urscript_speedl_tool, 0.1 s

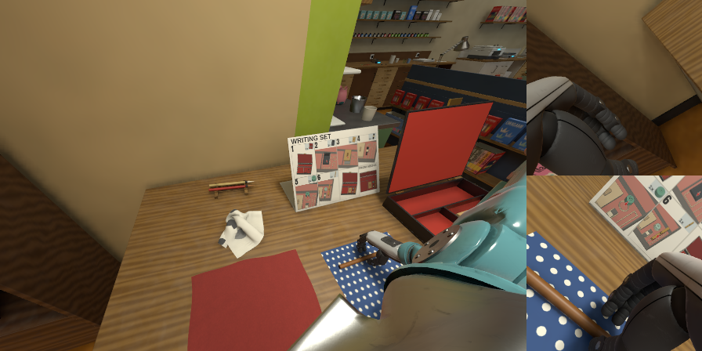R 330 553 279, -3 99 11, -28 -12 95, 24, tips 15 26 125, 21 64 125, 4 65 125. L -494 370 -12, 0 100 1, 47 1 -88, 23, tips 15 -28 124, 21 -66 125, 4 -66 125. Base. Head -36 39. Camera 1375, 0 63 78, 100 0 0

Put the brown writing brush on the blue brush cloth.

speedl(in_tool([-0.002, 0.004, -0.057, 0.00, 0.00, 0.00]), a=5) # right
rq_move(196) # right
set_thumb([0.001, 0.023, -0.005]) # right
set_index([0.000, 0.000, 0.000]) # right
set_middle([0.000, 0.000, 0.000]) # right
speedl(in_tool([0.000, 0.000, 0.000, 0.00, 0.00, 0.00]), a=5) # left
rq_move(194) # left
set_thumb([0.000, 0.000, 0.000]) # left
set_index([0.000, 0.000, 0.000]) # left
set_middle([0.000, 0.000, 0.000]) # left
set_base([0.000, 0.000, 0.00])
set_head([0.00, 0.00])
